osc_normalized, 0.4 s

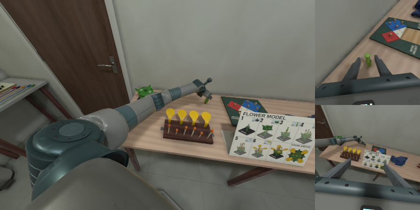R 352 -360 1479, 63 46 -62, 60 -80 2, 128. L 944 163 932, 70 -24 -67, -32 -95 0, 54. Base. Head 39 44. Camera 118 50 1514, 55 46 -70, 63 -77 0

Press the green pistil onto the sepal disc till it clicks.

[0.002, -0.002, -0.001, 0.000, 0.000, 0.000, -1.00, 0.040, -0.016, -0.036, 0.000, 0.000, 0.000, 0.15, 0.000, 0.000, 0.000, 0.000, 0.000]
